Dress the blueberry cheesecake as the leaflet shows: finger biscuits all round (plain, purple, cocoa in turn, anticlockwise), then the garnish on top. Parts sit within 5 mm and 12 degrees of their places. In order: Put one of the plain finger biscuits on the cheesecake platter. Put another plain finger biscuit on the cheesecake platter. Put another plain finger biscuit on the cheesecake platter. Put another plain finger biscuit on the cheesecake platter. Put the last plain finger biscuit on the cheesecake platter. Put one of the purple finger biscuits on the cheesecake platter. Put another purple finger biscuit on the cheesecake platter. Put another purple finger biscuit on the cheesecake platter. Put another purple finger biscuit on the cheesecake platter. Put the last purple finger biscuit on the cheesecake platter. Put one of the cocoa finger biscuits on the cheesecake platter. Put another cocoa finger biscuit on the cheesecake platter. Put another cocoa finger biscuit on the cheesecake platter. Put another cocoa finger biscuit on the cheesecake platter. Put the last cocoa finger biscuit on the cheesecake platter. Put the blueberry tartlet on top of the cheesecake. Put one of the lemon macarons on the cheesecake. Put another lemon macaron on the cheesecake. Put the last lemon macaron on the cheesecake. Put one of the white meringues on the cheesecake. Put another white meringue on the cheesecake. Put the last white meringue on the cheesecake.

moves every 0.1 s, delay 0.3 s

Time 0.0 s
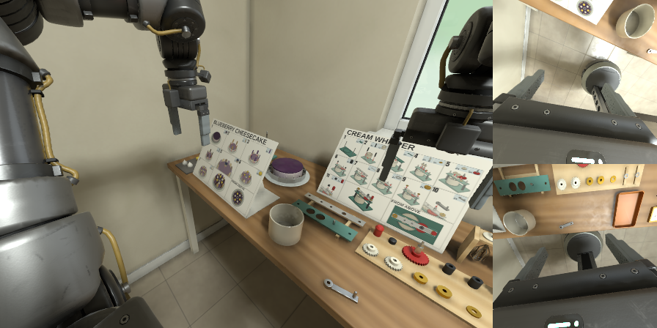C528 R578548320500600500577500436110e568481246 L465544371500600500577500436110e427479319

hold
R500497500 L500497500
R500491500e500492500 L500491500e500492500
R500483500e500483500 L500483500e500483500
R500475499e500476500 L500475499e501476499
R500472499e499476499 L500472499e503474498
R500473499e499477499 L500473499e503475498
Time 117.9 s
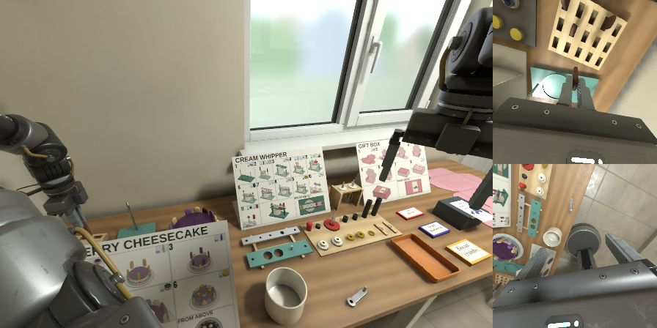C528 R578548320500600500577500436110e568481246 L373613364500600500468500595011e389503315

L551500527500486499500
L550500529500486500500
L550500530500486500500
L549500530500485500500
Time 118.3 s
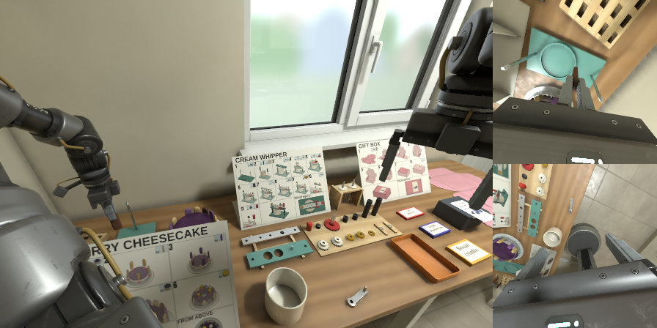C528 R578548320500600500577500436110e568481246 L397613374500600500448500585011e395504324

L549500530500485499500
L550500530501485500500
L548502528501487500500
L540507522501491500500
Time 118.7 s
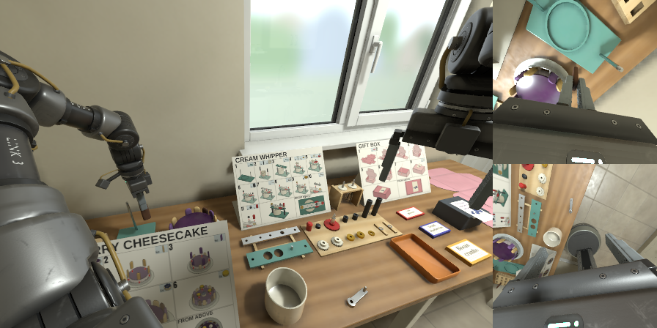C528 R578549320500600500577500436110e568481246 L416613386500600499432500573011e403509336

L529511515500495499500
L515508508500497499500
L505503503
hold
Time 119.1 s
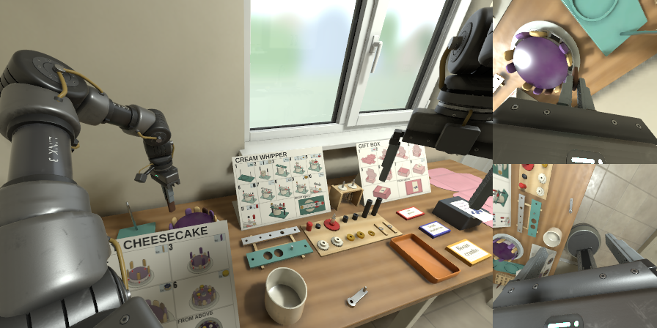C528 R578549320500600500577500436110e567481246 L433615396500600500421500561011e414512346

hold
hold
hold
L499510499501501500500
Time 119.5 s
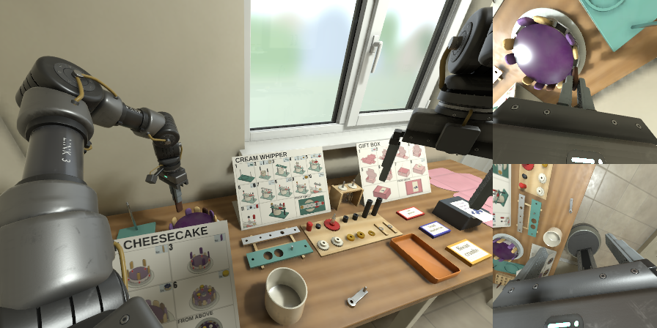C528 R578548320500600500577500436110e568481246 L436616397500600499420501560011e415513347

L499521499
L499531499
L500533500
L500531499
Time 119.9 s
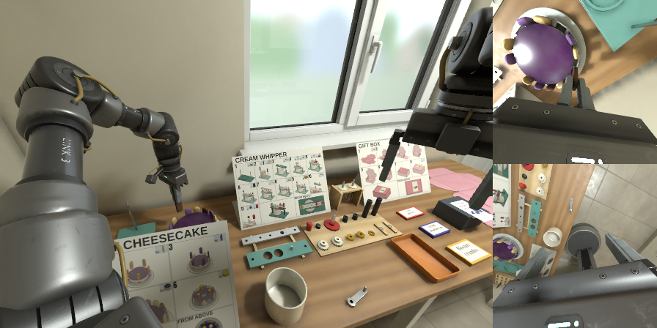C528 R578549320500600500577500436110e568481246 L436619397500600500420500561011e414515348

L500525500
L500518500
L500513500
L500507499500500500500
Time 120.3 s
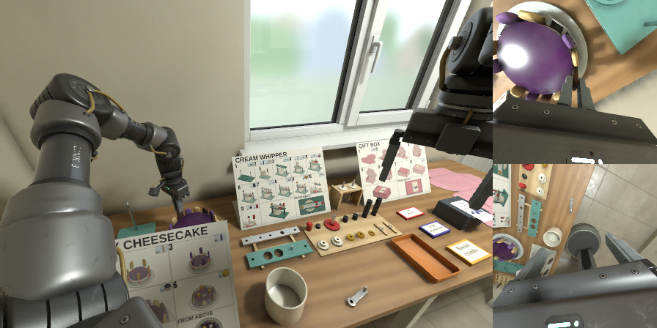C528 R578549320500600500577500436110e568481246 L436630397500600500421500561011e415521351

hold
hold
hold
hold
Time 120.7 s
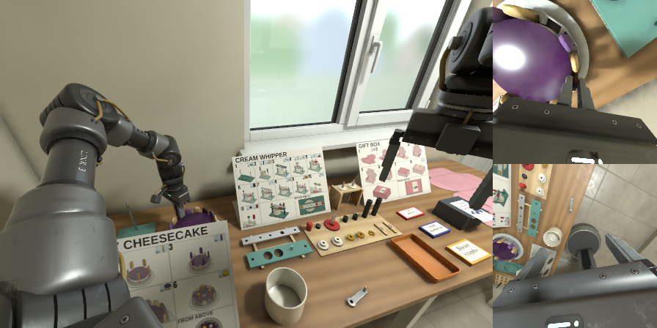C528 R578548320500600500577500436110e568481246 L436636397500600500421500561011e415524353

L500500500500500500511
hold
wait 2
L501497500
L501486500
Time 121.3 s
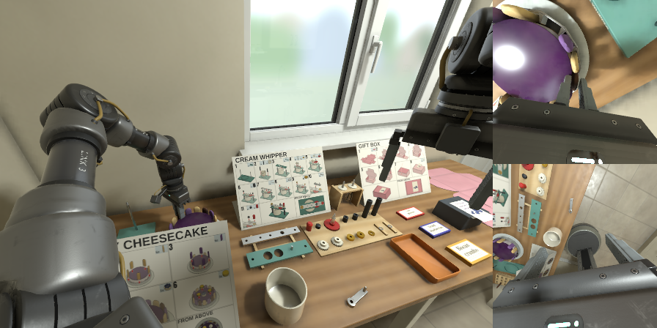C528 R578549320500600500577500436110e568481246 L435636397500600500420500561022e415524353

L498474498
L487471492500503500500
L474475484500506500500
L461485476500510500500
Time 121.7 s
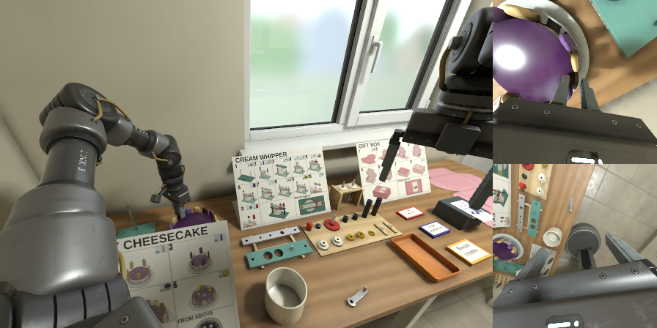C528 R578549320500600500577500436110e568481246 L436633397500600500421500561022e414521351

L453494471500512500500
L450500467499514500500
L451501466499515501500
L451500466500515501500e482484471
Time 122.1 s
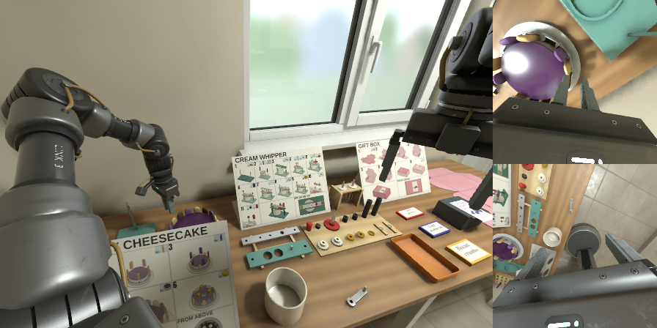C528 R578549320500600500577500436110e568481246 L424624390501600501427500568022e403516341

L450499466500515501500
L449499466500515500500
L449500467499515500500
L448500468499514500500
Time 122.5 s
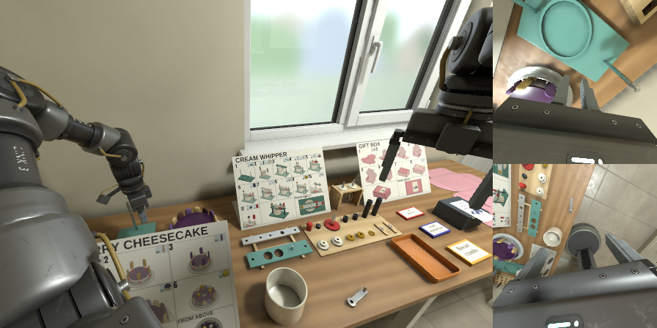C528 R578548320500600500577500436110e568481246 L405624377500600500442500581022e394511329

L448500470500514501500
L446499472500515500500
L445500474500515500500
L444503478500515500500
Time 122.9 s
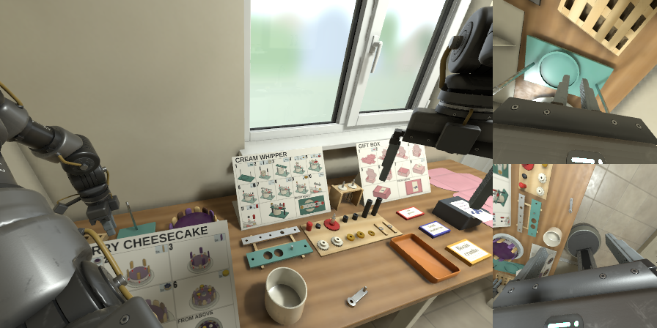C528 R578548320500600500577500436110e568481246 L385624364501600500459500591022e390507320

L447507481500514501500
L457514487500510501500
L470518492500506501500
L485515496
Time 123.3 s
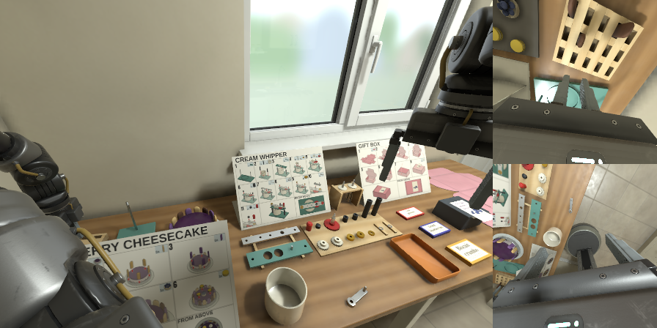C528 R578548320500600500577500436110e568481246 L363625355501600500479500598022e386508316

hold
L500500500500500500500
hold
hold
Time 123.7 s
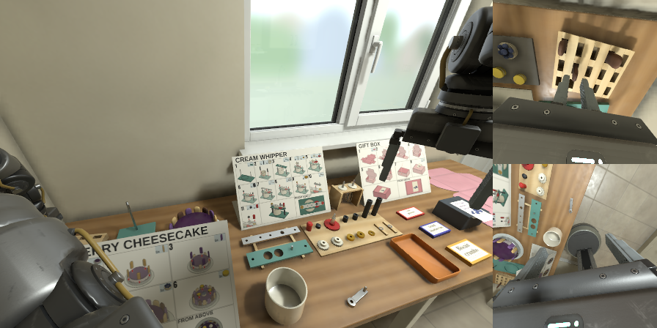C528 R578548320500600500577500436110e568481246 L353631351500600500487500599022e383514317

hold
L500507500
L501514500
L501517500
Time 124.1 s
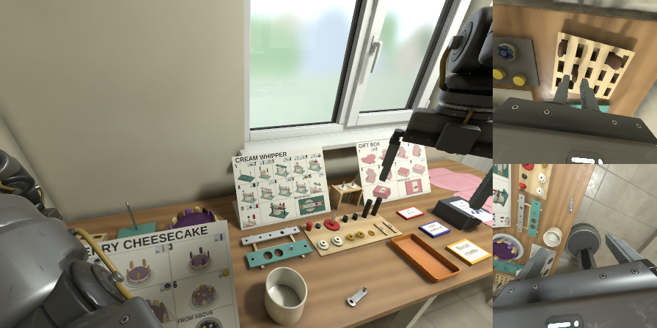C528 R578548320500600500577500436110e568481246 L353631351500600500487500599022e383514317

L501514500
L500509500
L500505500
hold
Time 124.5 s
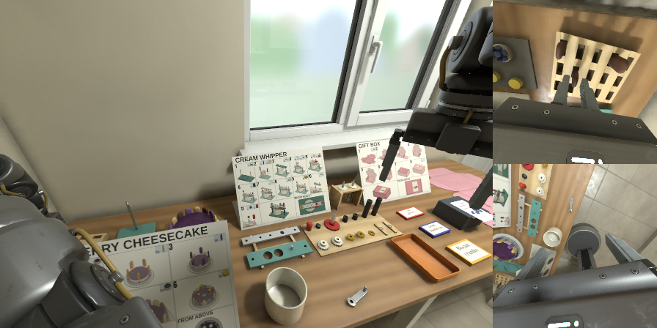C528 R578548320500600500577500436110e568481246 L353636351500600500487500599022e382517318

hold
L500500499500500501488
hold
L500499500500500500500
L500499500
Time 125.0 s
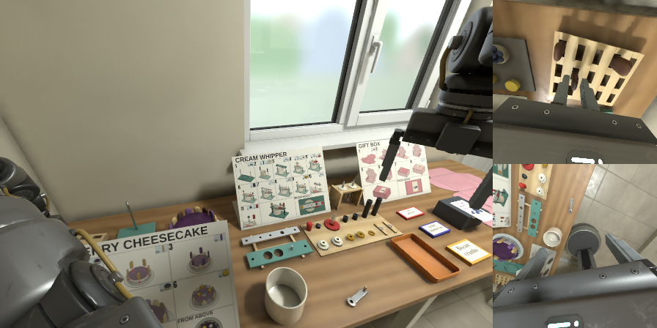C528 R578548320500600500577500436110e568481246 L353638352500600500487500599022e381519319

L500497500
L500486500
L500473500500499500500
L501462499500493500500
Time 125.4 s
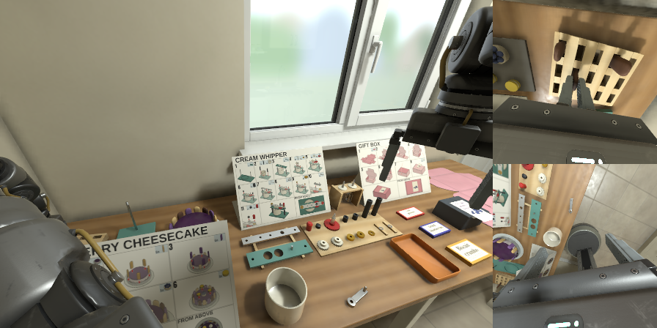C528 R578548320500600500577500436110e568481246 L353637352500600500487500599011e382518319

L502458499500486500500
L504460501500481500500
L509467502500480500500e506480485
L517477505500480500500
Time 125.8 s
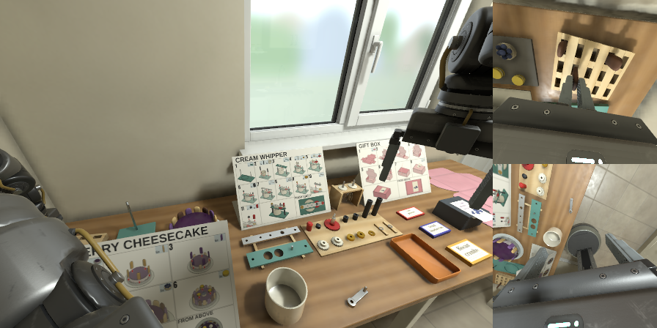C528 R578548320500600500577500436110e568481246 L353627351500600500481500598011e385509315

L524483507500480500500
L530490508500479500500
L532494508500479500500
L532498508500479499500
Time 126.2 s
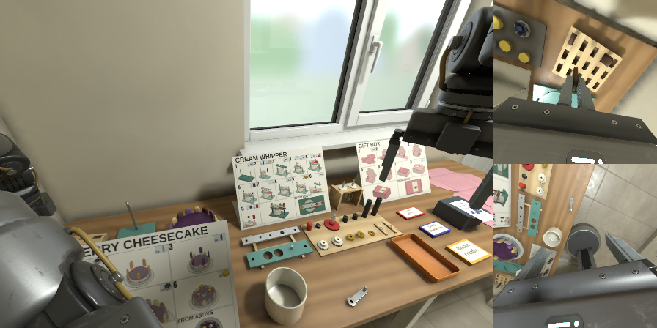C528 R578548320500600500577500436110e568481246 L356615352500600500458500591011e387503311

L532499508500479499500
L532500508500479500500
L532500508500480500500
L532500508500480500500
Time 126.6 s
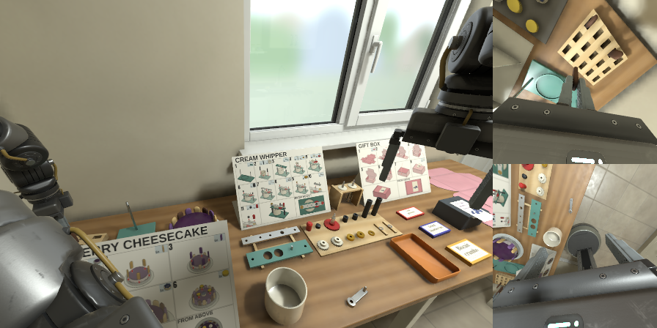C528 R578548320500600500577500436110e567481246 L370612356500600500431500573011e389500310

L532500508500480499500
L532500508500479500500
L532500507500479500500
L532500507500479500500
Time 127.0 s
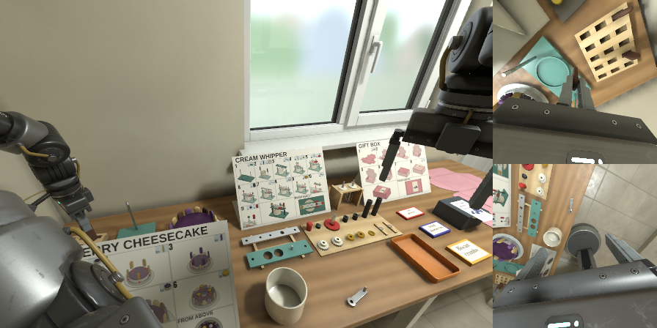C528 R578548320500600500577500436110e567481246 L382613359500600500414500551011e389500311

L532499508500479499500
L532500508500479499500
L532500508500480500500
L532500508500480500500
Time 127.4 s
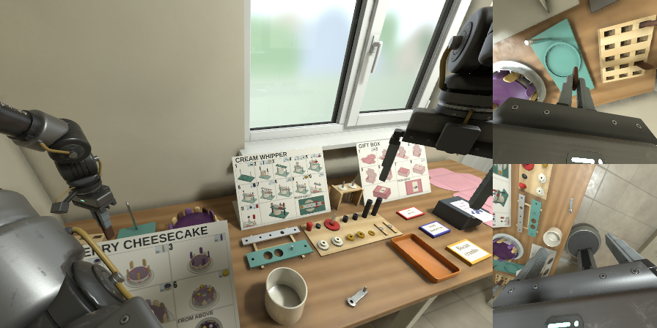C528 R578548320500600500577500436110e568481246 L395613362500600500403500524011e390501314

L532500508500479500500
L532500508500479500500
L532500508500479500500
L532500508500479499500
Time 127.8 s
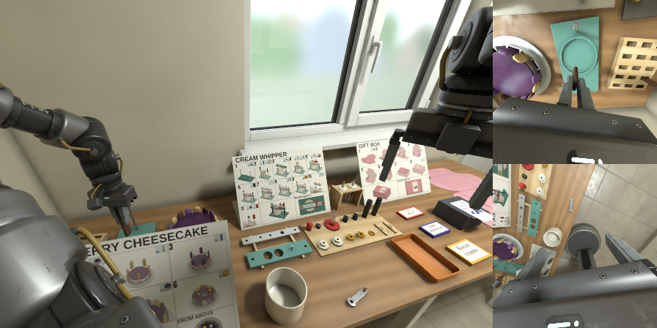C528 R578548320500600500577500436110e568481246 L407613366500600500400500497011e392503319

L532499508500479499500
L533500508500479500500
L532502508500480500500
L531507508500484500500
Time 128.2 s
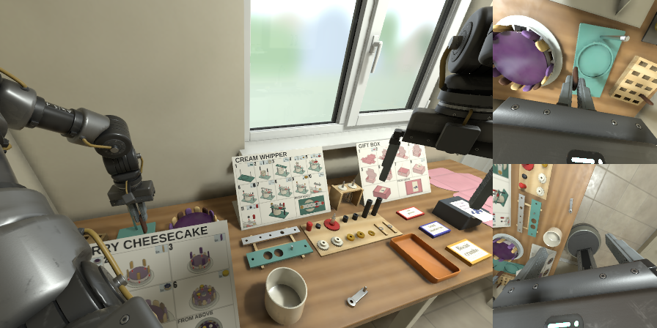C528 R578548320500600500577500436110e568481246 L420613369500600500405500468011e395506326

L526511506500489500500
L516509504
L507504502500498499500
hold
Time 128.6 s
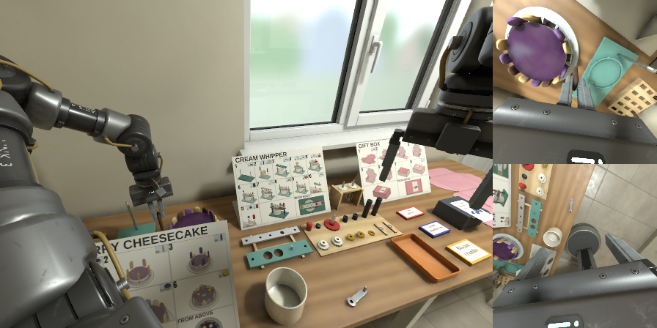C528 R578548320500600500577500436110e567481246 L432614372500600500416500446011e400509334

hold
hold
L501510499
L502521499500499501500
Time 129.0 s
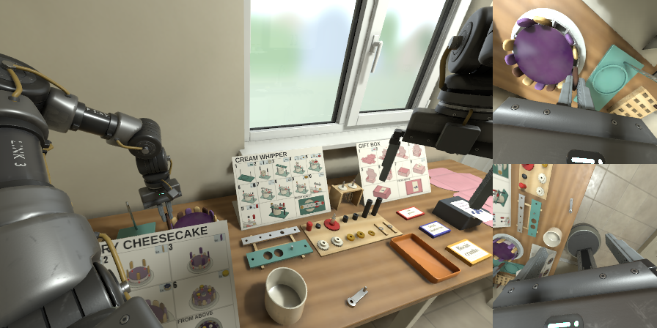C528 R578548320500600500577500436110e568481246 L435616373500600500418500443011e401510335

L501531499
L500533500
L500530500e500519512
L500525499e501516510
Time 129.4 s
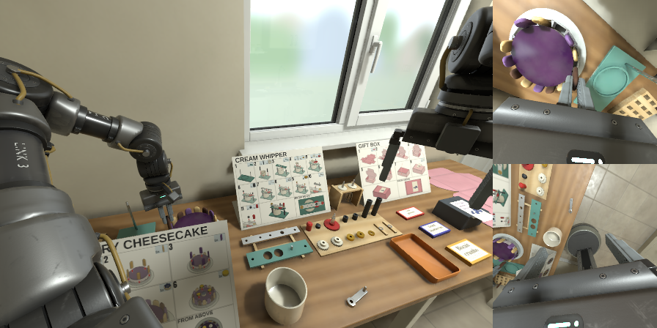C528 R578548320500600500577500436110e568481246 L436621373500600500418500442011e401515339

L501519499
L500513499
L500507500
hold
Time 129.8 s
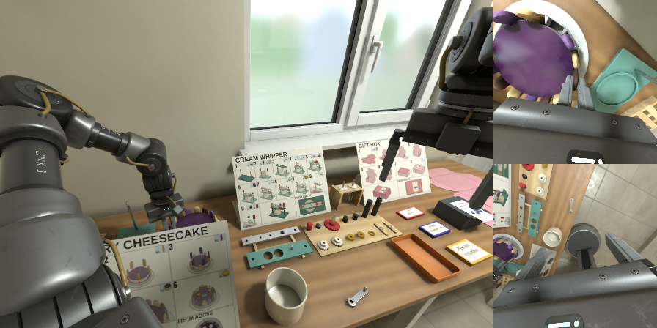C528 R578548320500600500577500436110e568481246 L436632373500600500418500442011e401521342

hold
hold
hold
L500499500500500500511
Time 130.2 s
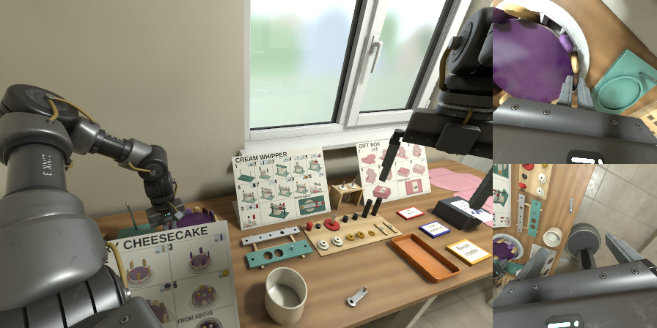C528 R578548320500600500577500436110e568481246 L436636373500600500418500442011e401524344

hold
hold
hold
L500498500
L500486500
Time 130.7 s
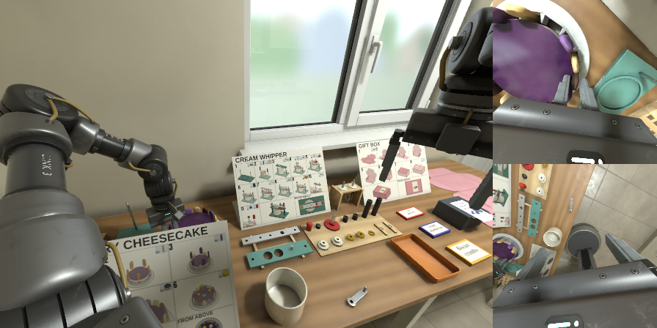C528 R578548320500600500577500436110e568481246 L436635373500600500418500442022e401524344

L498474500500501500500
L488471499500506500500
L476476498500511500500
L468486498500516500500
L466494499500519500500
